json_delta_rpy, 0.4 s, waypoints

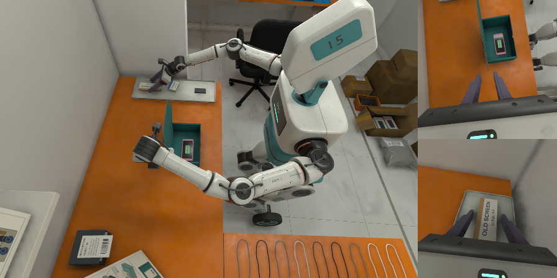R 764 -420 781, 72 -1 -70, -1 -100 0, 81. L 609 191 978, 0 -33 -94, -100 0 0, 36. Base. Camera 461 603 1793, -4 -54 -84, -100 -1 5

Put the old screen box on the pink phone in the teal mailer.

{"right": {"position": {"x": 1.1, "y": 0.1, "z": -1.3}, "rotation": {"roll": 0.1, "pitch": 0.0, "yaw": 0.0}, "grip": 0.58}, "left": {"position": {"x": -0.2, "y": 0.0, "z": 0.1}}, "base": {"forward": 0.0, "left": -0.1, "turn_left": 0.0}}
